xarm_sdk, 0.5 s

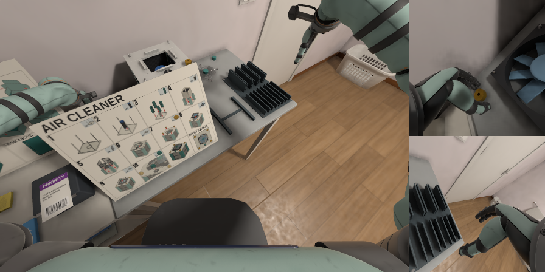R 620 -321 237, -4 0 -100, 84 -54 -3, 69, tips 12 -2 104, 18 80 105, 3 80 105. L 585 515 11, 0 0 -100, -84 -55 0, 41, tips 13 -13 104, 18 -66 105, 4 -66 105. Base. Head 0 52. Camera 149 1 516, 49 0 -87, 0 -100 0
right.set_servo_cartesian([620.0, -321.5, 236.6, -178.1, 1.2, 57.2])
right.set_gripper_position(723)
right.move_thumb(12.1, -1.5, 104.0)
right.move_index(17.9, 79.7, 105.3)
right.move_middle(3.3, 79.6, 105.3)
left.set_servo_cartesian([585.5, 515.1, 10.5, -179.9, -0.1, -56.9])
left.set_gripper_position(432)
left.move_thumb(13.1, -12.8, 104.3)
left.move_index(17.5, -66.5, 105.0)
left.move_middle(3.7, -66.3, 104.9)
base.move(0.0, 0.0, 0.0)
head.move(0.0, 51.5)

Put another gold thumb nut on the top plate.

right.set_servo_cartesian([620.1, -321.5, 236.4, -178.0, 1.2, 57.2])
right.set_gripper_position(724)
right.move_thumb(12.2, -2.0, 104.2)
right.move_index(18.0, 80.4, 105.3)
right.move_middle(3.3, 80.2, 105.3)
left.set_servo_cartesian([585.6, 515.2, 10.5, -179.8, -0.1, -56.9])
left.set_gripper_position(273)
left.move_thumb(13.1, -20.0, 104.4)
left.move_index(17.5, -57.7, 105.1)
left.move_middle(3.7, -58.5, 104.9)
head.move(-0.1, 51.4)
